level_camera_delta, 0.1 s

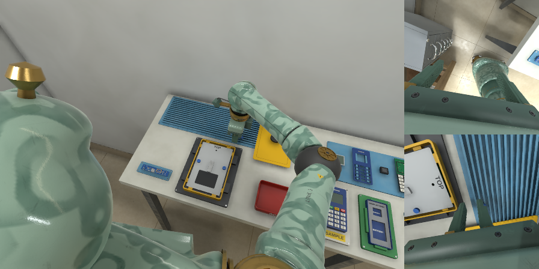R 112 706 501, 0 100 0, 31 0 95, 22. L -440 619 390, 0 100 0, 99 0 -14, 110. Base. Camera 751, -1 81 59, 100 1 0

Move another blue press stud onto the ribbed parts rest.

R457495472499500500500 L500500500
